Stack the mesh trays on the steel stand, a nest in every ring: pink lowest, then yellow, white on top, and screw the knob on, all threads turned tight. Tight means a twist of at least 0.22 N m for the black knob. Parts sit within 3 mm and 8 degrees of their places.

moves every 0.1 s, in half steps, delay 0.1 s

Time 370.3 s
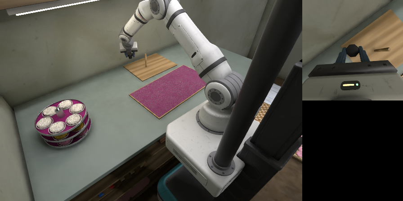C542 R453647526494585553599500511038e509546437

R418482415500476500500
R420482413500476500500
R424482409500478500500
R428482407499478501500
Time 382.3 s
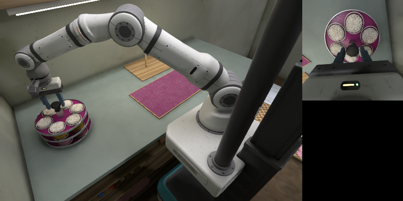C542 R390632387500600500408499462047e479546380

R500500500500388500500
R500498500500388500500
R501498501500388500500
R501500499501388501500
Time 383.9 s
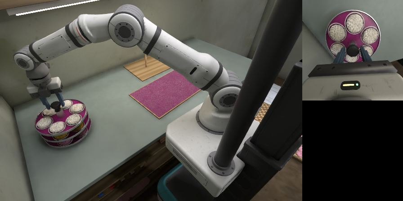C542 R390632387500600500592500538047e479546380

R501498501500388500500
R500500500500412500500
R500500500500452500500
hold
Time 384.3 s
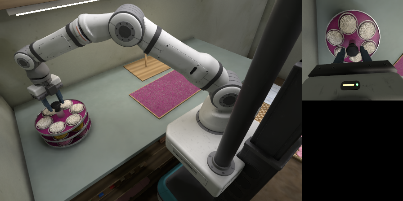C542 R390631387500600500548500588047e479546380

hold
R501500499500502500485
hold
hold
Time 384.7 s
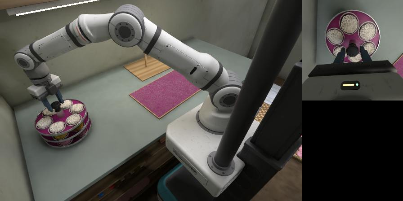C542 R390632387500600500546500589039e479546380

hold
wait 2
R500500500500524500490
R500500500500564500500
R500500500500598500500
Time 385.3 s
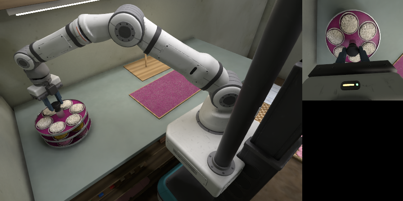C542 R390632387500600500551500586038e479546380

R500500500500610500500
R500500500500612500500
R500500500500612500500
R501500501497612500500
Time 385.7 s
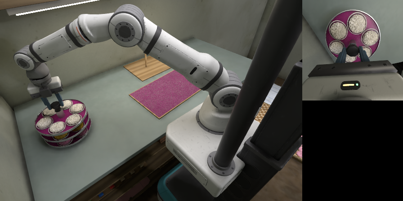C542 R390632387500600500595500531038e479546380

R501500501497612500500
R501500501499612499500
R501500501500612500500
R501500501500612500500
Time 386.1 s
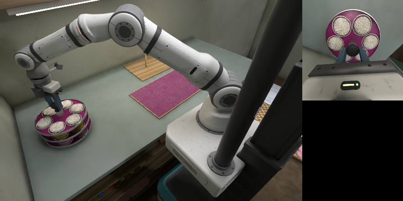C542 R390632387500600500589500455038e479546380

R501500501499614499500
R501500501499614499500
R501500501499612499500
R501500501497612500500
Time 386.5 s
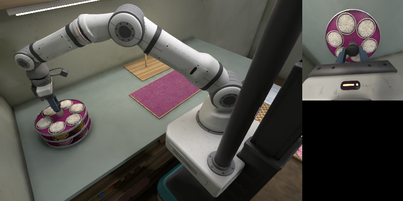C542 R390632387500600500531500405038e479546380

R501500501497612500500
R501500501497612500500
R501500501497612500500
R500500500496612502500
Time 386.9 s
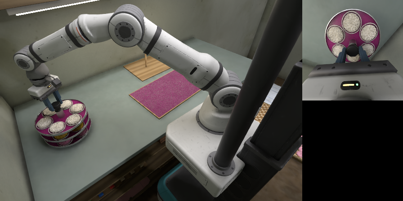C542 R390632387500600501447501415038e479546380

R501500499496612502500
R500500500496612502500
R500500500497612503500
R500500500497612503500
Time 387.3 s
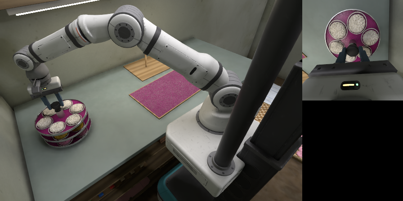C542 R390632387501600501405501468038e479547380

R500500500499612501500
R500500500499612501500
R500500500500612503500
R500500500500614500500
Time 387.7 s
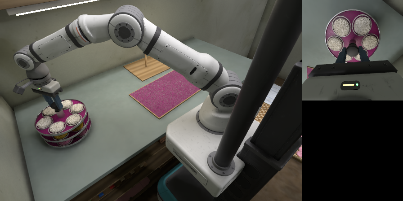C542 R390632387501600500411501545038e479547381

R500500500500614500500
R500500500500588500500
R500500500500546500500
hold
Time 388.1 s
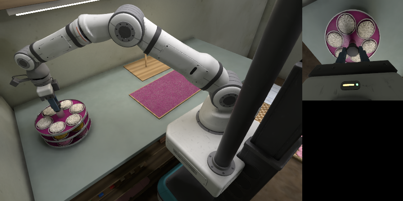C542 R390632387500600500464500593038e479546380

hold
hold
R500500500500500500510
R500500500500500500509
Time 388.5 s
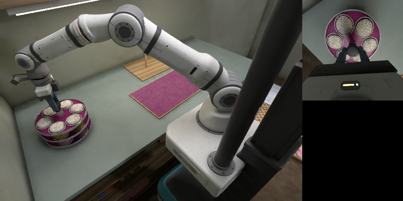C542 R390632387500600500470500595038e479546380

hold
hold
R500498500500476500500
R500498500501436501500
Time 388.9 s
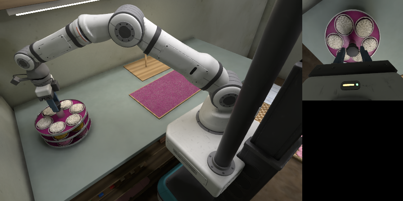C542 R390632387500600500469500595047e479547380

R500500500501402501500
R500500500500390500500
R500500500500388500500
R500500500500388500500
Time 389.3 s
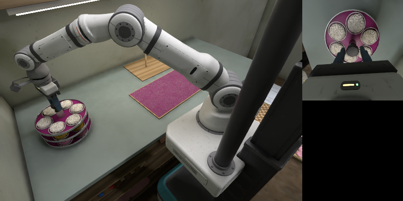C542 R390632387500600500417500556047e479546380

R501498499501388501500
R500498500501388501500
R500500500501388501500
R500500500501388499500
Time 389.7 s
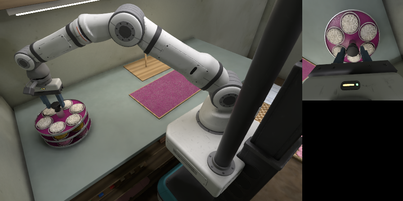C542 R390632387500600500402500480047e479546380

R500500500501388499500
R500500500500388500500
R501500501500388500500
R501498501501388501500
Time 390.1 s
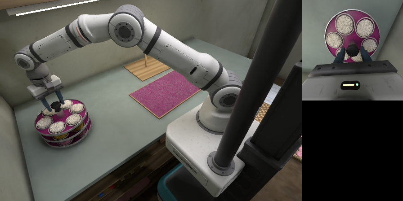C542 R390632387500600499444500417047e479547380

R500498500501388501500
R501500499501388501500
R500500500500388500500
R500500500501388499500
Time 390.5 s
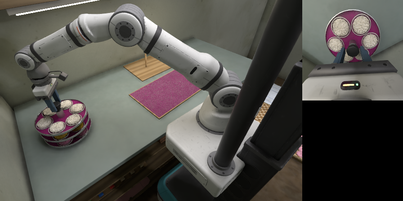C542 R390632387500600500520500402047e479546380

R500500500503388500500
R501500499501388501500
R501498499500388500500
R500498500500388500500
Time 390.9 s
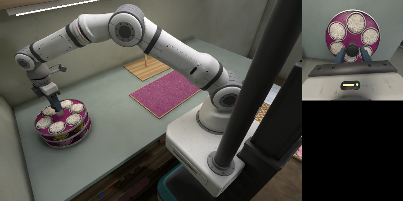C542 R390632387500600500583500444047e479546380

R499500501501388501500
R500500500501388501500
R500500500501388501500
R500500500500388500500
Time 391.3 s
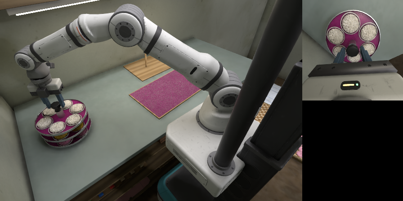C542 R390632387500600500596500529047e479546380

R500500500500388500500
R500498500501388501500
R500500500501412501500
R501500499500452500500
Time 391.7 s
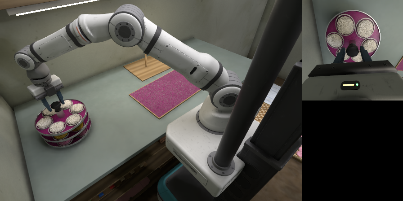C542 R390632387500600500556500583047e479546381

R500500500500486500500
hold
R500498500500502500485
hold
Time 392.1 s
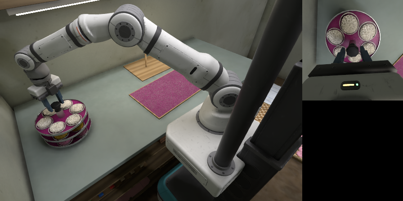C542 R390632387500600500546500589047e479546380

R500500500500500500500
hold
hold
hold
R500500500500524500500
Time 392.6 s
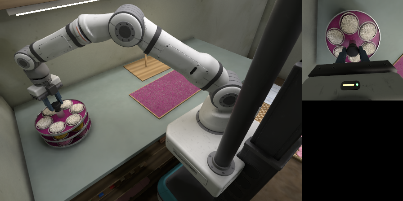C542 R390632387500600500546500589038e479546380

R500500500500566500490
R500500500500598500500
R500500500499610499500
R500500500499612499500
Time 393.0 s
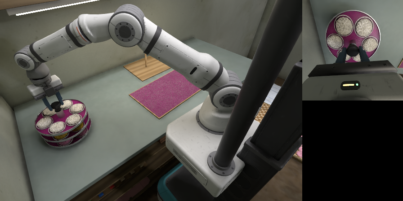C542 R390632387500600500576500565038e479546380

R500500500499612499500
R500500500500612500500
R500500500500612500500
R500500500499612499500
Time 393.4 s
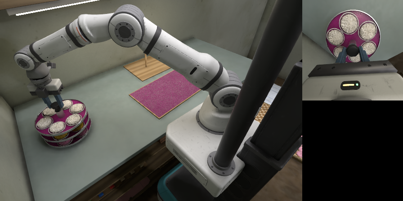C542 R390632387500600500600500493038e479546380

R500500500497612500500
R500500500497612500500
R500500500499612499500
R500500500499612499500
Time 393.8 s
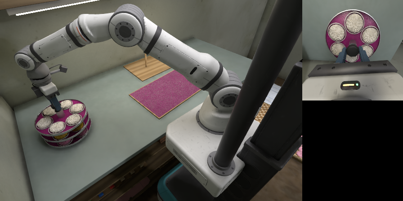C542 R390632387500600500565500424038e479546380

R500500500499612499500
R500500500497612500500
R500500500497612500500
R500500500497614500500
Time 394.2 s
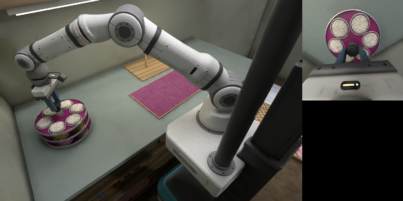C542 R390632387500600501483501401038e479546380

R500500500497614500500
R500500500496612502500
R500500500496612502500
R500500500496612502500
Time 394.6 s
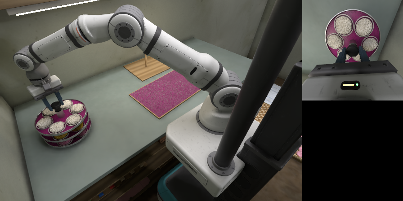C542 R390632387501600501424501435038e479547380

R500500500497612503500
R500500500499612501500
R500500500499612501500
R500500500499612501500
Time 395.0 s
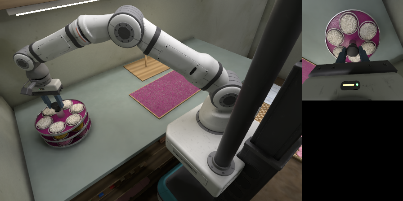C542 R390632387501600500400501507038e479547380

R501500501499612501500
R501500501501612501500
R501500501500612500500
R501500501500590500500
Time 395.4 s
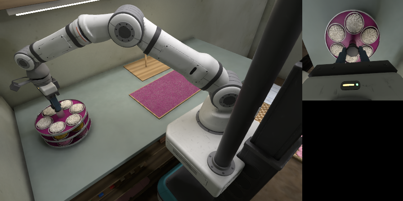C542 R390632387500600499435501576038e479547381

R501500501500548500500
hold
hold
R501500501500500500510
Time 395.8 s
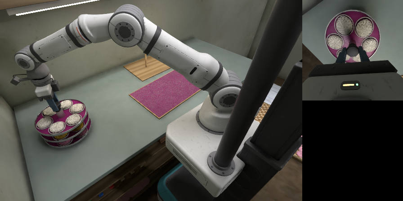C542 R390632387500600499470500595038e479546380

R501500501500500500509
hold
hold
R499500499500492500500
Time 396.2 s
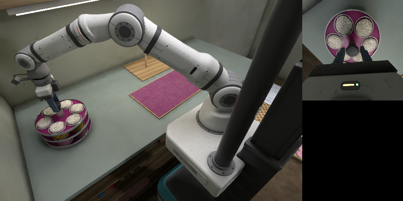C542 R390632387500600499471501596048e479546381

R499500499500454500500
R500500500501416501500
R501498499501394501500
R501498499501388501500
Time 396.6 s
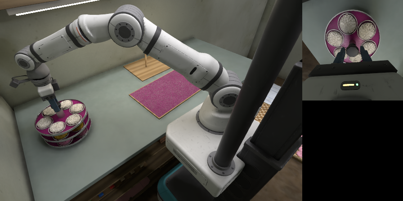C542 R390632387500600499444500583047e479546381

R500500500501386499500
R500500500501388499500
R500500500500388500500
R500498500501388501500
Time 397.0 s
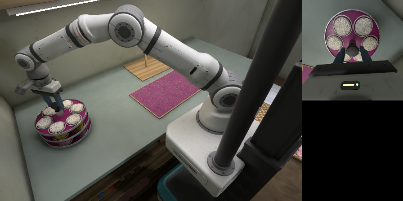C542 R390632387500600500402500519047e479547380

R501500501501388501500
R500500500500388500500
R500500500500388500500
R500500500501388501500
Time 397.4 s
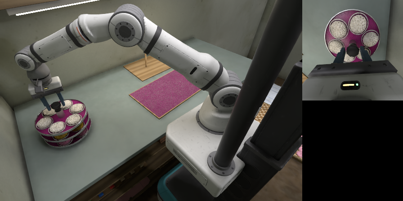C542 R390632387500600500417500444047e479546380

R500500500501388501500
R500498500503388500500
R500500500501388499500
R501500499500388500500
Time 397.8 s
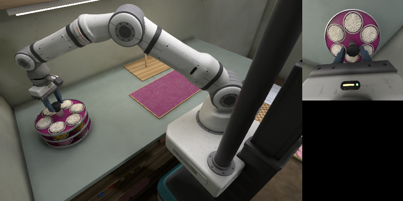C542 R390632387500600500481500402047e479546380

R501500499500388500500
R500498500501388501500
R500500500501388501500
R500500500501388501500
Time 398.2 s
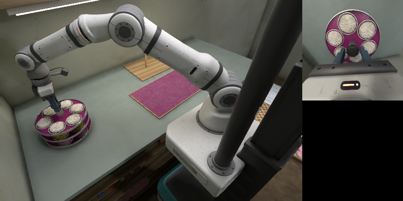C542 R390632387500600499556500417047e479546380

R500500500501388501500
R500498500503388500500
R500500500501388499500
R500500500500396500500
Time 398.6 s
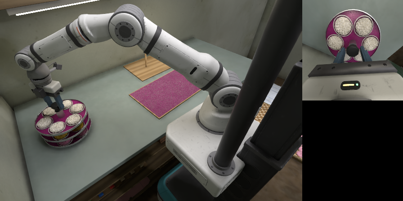C542 R390632387500600500598500481047e479546380

R500500500500432500500
hold
hold
R500500500500500500485
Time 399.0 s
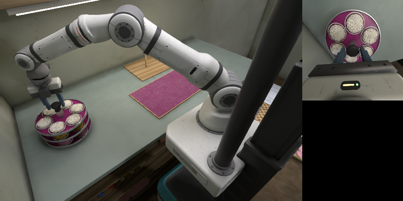C542 R390632387500600500595500530047e479547380

hold
hold
hold
R500500500500508500500
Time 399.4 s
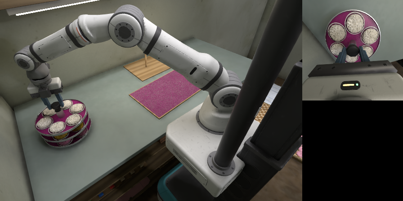C542 R390632387500600500595500530039e479547380

R500500500500544500500
R500500500500584500500
R500500500499606501490
R500500500499610501500
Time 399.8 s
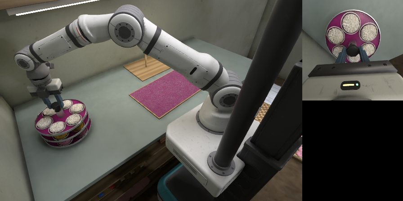C542 R390632387500600500600500502038e479547380

R500500500499612501500
R500500500500612500500
R500500500499612499500
R500500500497612500500
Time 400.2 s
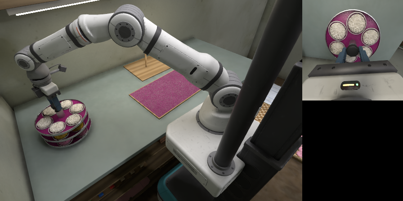C542 R390632387500600500573500431038e479546380

R500500500497614500500
R500500500497614500500
R500500500499612499500
R500500500497612500500
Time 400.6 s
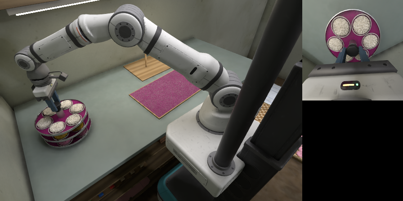C542 R390632387500600500502501400038e479546380

R500500500497612500500
R500500500497612500500
R500500500496612502500
R500500500496612502500
